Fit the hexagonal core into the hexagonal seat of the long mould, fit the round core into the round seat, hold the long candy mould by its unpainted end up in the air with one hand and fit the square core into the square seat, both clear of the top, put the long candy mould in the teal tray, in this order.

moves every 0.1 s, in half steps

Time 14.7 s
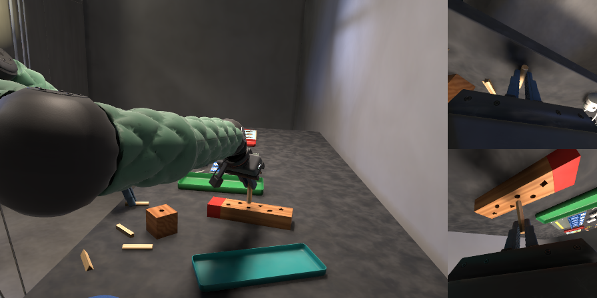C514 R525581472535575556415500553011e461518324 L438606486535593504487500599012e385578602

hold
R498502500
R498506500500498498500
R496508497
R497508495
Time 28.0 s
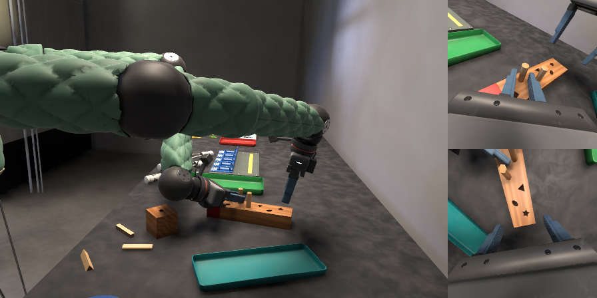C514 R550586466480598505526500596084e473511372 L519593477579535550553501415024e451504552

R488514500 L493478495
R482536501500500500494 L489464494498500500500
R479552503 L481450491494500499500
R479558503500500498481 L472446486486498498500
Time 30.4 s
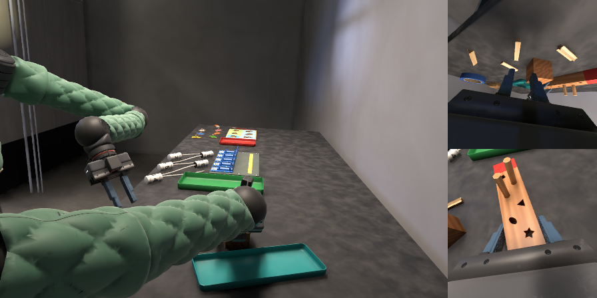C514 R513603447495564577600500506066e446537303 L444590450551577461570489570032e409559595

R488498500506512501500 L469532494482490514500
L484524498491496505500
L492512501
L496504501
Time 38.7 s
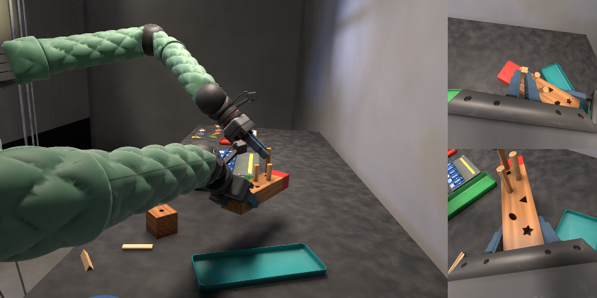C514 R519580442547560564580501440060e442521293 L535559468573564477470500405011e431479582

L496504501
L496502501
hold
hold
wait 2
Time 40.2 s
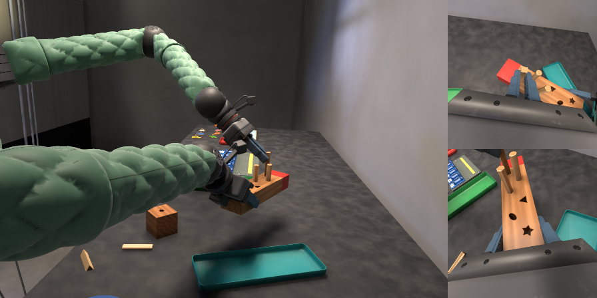C514 R519580442547561564580501440060e442521293 L535561468573565478470501405011e431481581

hold
L498498500
L498500502
hold
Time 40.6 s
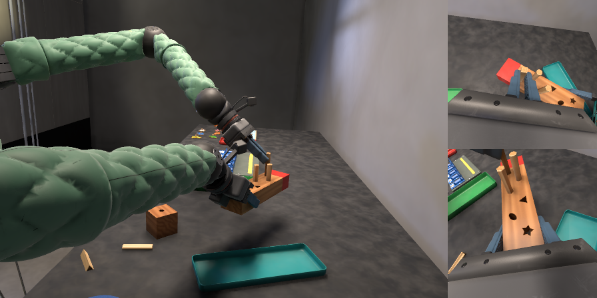C514 R519579442547560564580501440060e442521293 L535562468573565478470501405011e431481581

hold
L498498502
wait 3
L498500502498498502500
L498504502
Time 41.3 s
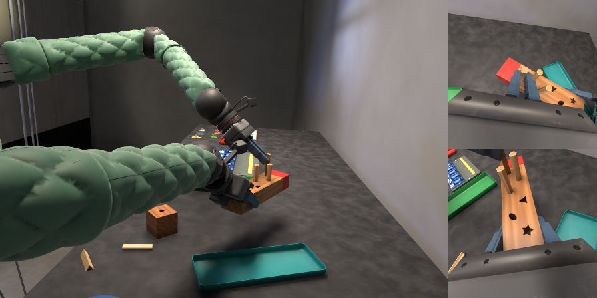C514 R519579442547560564580501440060e442521293 L535562468572565478471500404011e431481581

L498508502498498500500
L496512501
L496514501
L498514502
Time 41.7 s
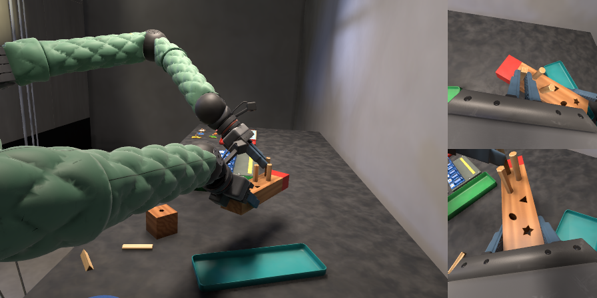C514 R519580442547560564580501440060e442521293 L535565468573565478471500404011e432484581

L498512502
L498508502
L498504502
R496492501503500496500
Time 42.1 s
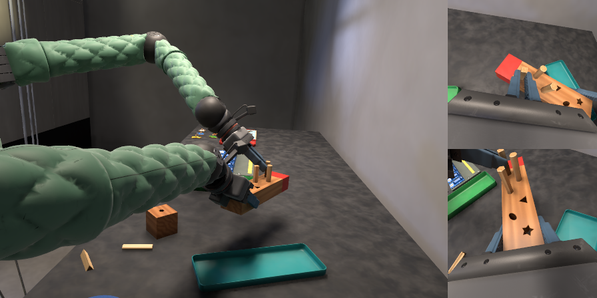C514 R519580442547561564580501440060e442521294 L535568468573565478471500404011e432486581

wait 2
R498494502
hold
L498498502500500500512
hold
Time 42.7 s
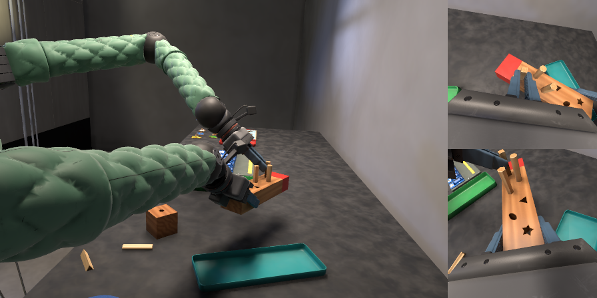C514 R519580442548560564580500440060e442522293 L535568468573565478471500404011e432486581

L496496501
hold
L496494499
L494478501e506486489
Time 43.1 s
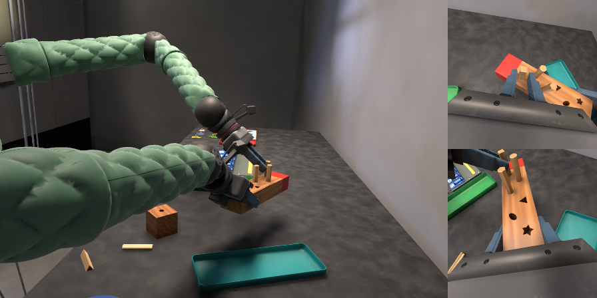C514 R519579442548560564580500440060e441522293 L535567468573565478471500404023e432486581

L489460505
L486440514
L482432528
L482426554
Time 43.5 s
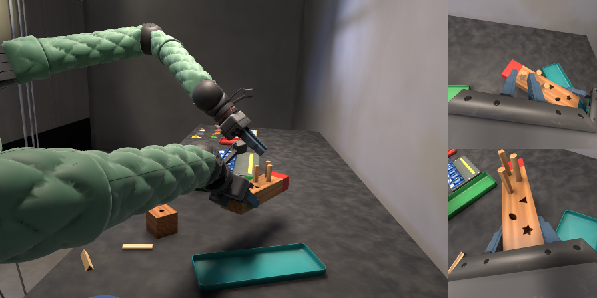C514 R519579442548560564580500440060e441522293 L532555472573565478471500404023e428478584

R496494499 L481432578
R494496487500510500500 L480436598e436466554
R490498468500522500500 L482442599
R485502445500534500500e475532476 L485452579
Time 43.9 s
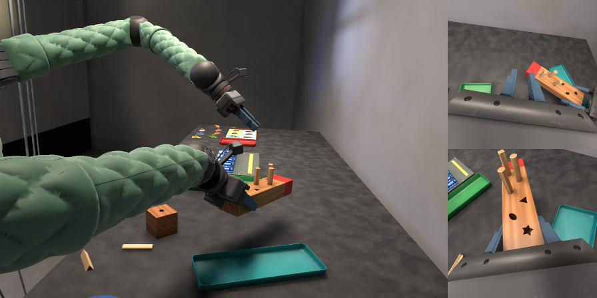C514 R518580439552561560575500434060e439524291 L529544489573565477471499404023e413470597

R482504427500542500500 L489468553
R479508418502546498500 L495484523
R478516412503548496500e463544475 L499494508
R481518419503546496500
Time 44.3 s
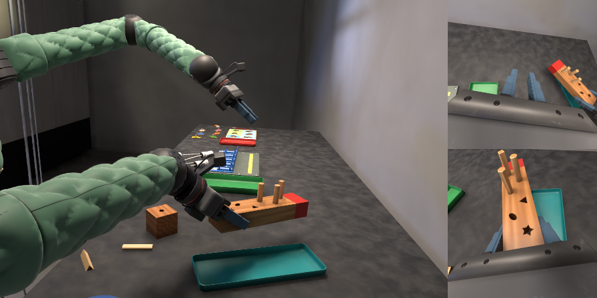C514 R514582422569561539549501413060e431532284 L528540497573565478471499404023e407469601

R482522427503542494500
R483532445503532494500 L498498502
R487538464503520496500e490528501
R492540483500510498500
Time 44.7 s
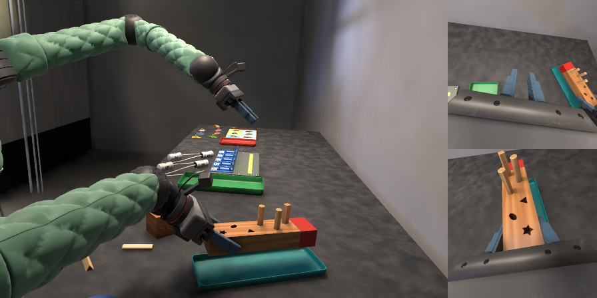C514 R511590410578559522526501403060e425538281 L528540497573565478471500404023e407469601

R497534495500504498500
R497524508500500498500e492560513
R496508512501498496500e478590515
R495504503e466602515
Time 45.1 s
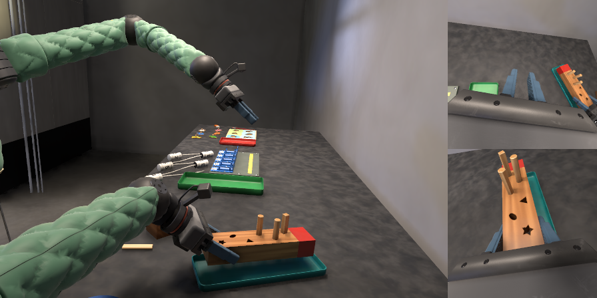C514 R511596411578559521525501403060e422549282 L528540497573565478471499404023e408469601

R499502490501502496500e458598512 L496496499
R500502488500502498500e472566510
hold
hold
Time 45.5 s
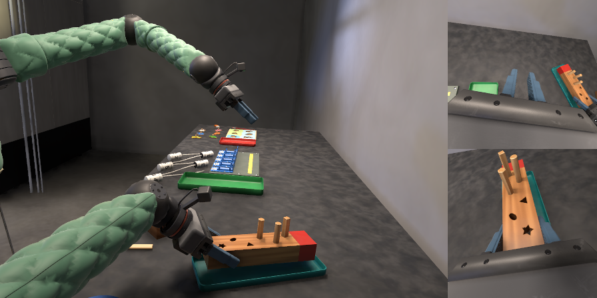C514 R511597409578559520524501403060e416562282 L528540496573565478471500404023e408469601

hold
hold
hold
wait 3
R498494500501500496500
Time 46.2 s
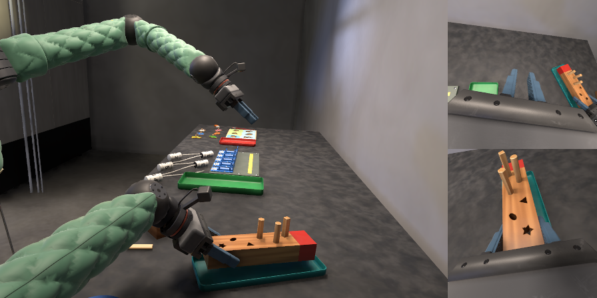C514 R511597409578559520524501403060e416562282 L528540497573565478471500404023e408469601

hold
hold
Re503508508
Re501516508 L498494500
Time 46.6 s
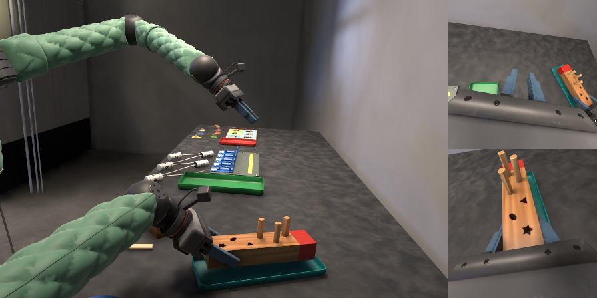C514 R511597409578559520524501403060e416562282 L528540497573565478471500404023e408469601

Re503518506 Le510504489
Re507518505 Le508508489
R498492500e509520505 Le505514491
Re512526504 Le503520490
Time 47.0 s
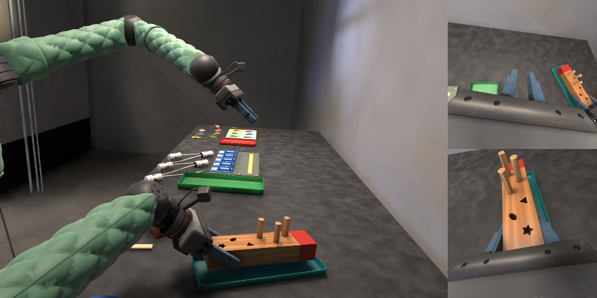C514 R511597409578559520524501403060e416565282 L528540496573565478471499404023e407470601

Re512528504 Le503522490
Re512528504 Le503524490
Re511526506 Le503524492
Re511528506 Le503524490
